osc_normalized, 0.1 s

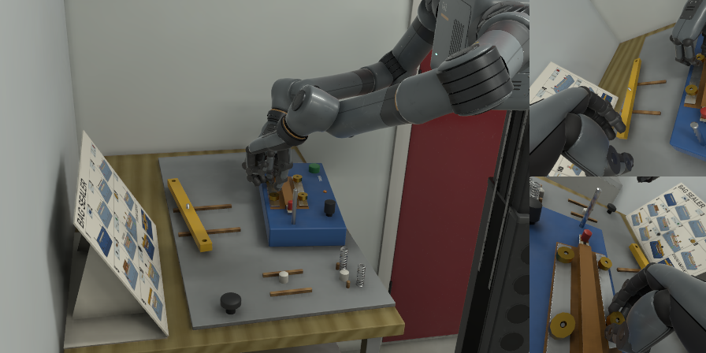R 499 -124 86, -1 0 -100, 54 84 0, 14, tips 16 31 122, 25 60 124, 6 62 124, -14 42 56. L 520 152 208, 0 0 -100, -82 57 0, 28, tips 17 -24 124, 26 -69 124, 6 -69 124, -13 -40 67. Base. Camera 591 1430 840, -4 -90 -44, -100 3 3

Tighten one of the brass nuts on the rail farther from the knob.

[0.003, -0.007, 0.024, -0.011, -0.006, 0.006, 1.00, -0.023, -0.082, 0.070, 0.006, 0.041, 0.025, 0.000, 0.045, 0.031, 0.000, 0.000, 0.000, 0.000, 0.000, 0.000, 0.000, 0.000, 0.000, 0.42, 0.000, 0.000, 0.000, 0.000, 0.000, 0.000, 0.000, 0.000, 0.000, 0.000, 0.000, 0.000, 0.000, 0.000, 0.000]
